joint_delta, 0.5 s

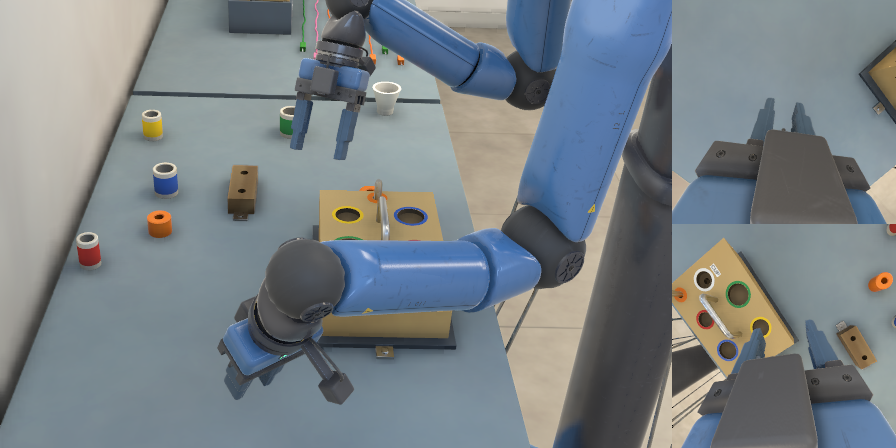R joints -5 -11 132 24 -106 -51, 377 -99 181, 18 42 -89, 92 -40 0, 60. L joints 31 3 106 26 -104 -76, 455 324 114, 27 -34 -90, -80 -60 -1, 28. Torso joints 795. Base. Camera 398 1070 827, -4 -83 -56, -100 2 4

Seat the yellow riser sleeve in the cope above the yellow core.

R631580385456554554500 B500500500
